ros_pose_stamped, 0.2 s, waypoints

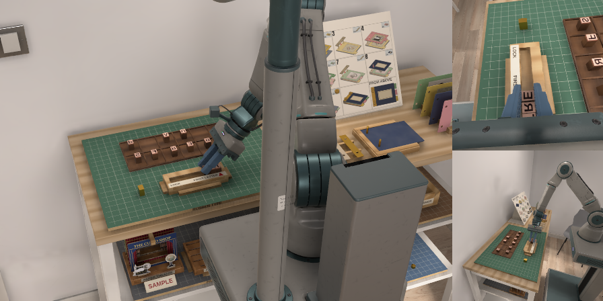R 465 113 877, -1 67 -74, 100 1 0, 19. Base. Camera -822 492 1932, 76 -26 -60, -33 -94 -1
pose: {position: {x: 0.4647, y: 0.1131, z: 0.8769}, orientation: {x: -0.659, y: -0.661, z: -0.252, w: 0.256}}
gripper: {position: 0.0188}
base: {forward: 0.0000, left: 0.0000, turn_left: 0.000}

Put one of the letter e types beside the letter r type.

pose: {position: {x: 0.4644, y: 0.1118, z: 0.8728}, orientation: {x: -0.658, y: -0.662, z: -0.252, w: 0.255}}
gripper: {position: 0.0000}
base: {forward: -0.0002, left: 0.0000, turn_left: 0.000}
